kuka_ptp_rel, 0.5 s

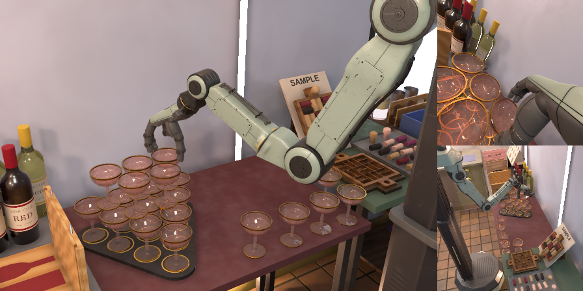R joints -24 18 99 0 -80 -1, 624 269 980, 0 0 -100, 91 42 0, 87, tips 19 3 149, 31 109 150, 8 109 150, -13 49 77. Torso joints 748. Base. Camera -546 779 1638, 77 -45 -45, -50 -87 2

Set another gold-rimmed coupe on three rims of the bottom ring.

PTP_REL {A1 -0.01, A2 1.72, A3 3.11, A4 -0.01, A5 -4.83, A6 0.03}
GRIP(94.7)
SET_thumb({thumb_x 0.0, thumb_y -3.0, thumb_z 0.0})
SET_index({index_x 0.0, index_y 4.8, index_z 0.0})
SET_middle({middle_x 0.0, middle_y 3.0, middle_z 0.0})
SET_ring({ring_x -0.7, ring_y 0.2, ring_z 1.3})
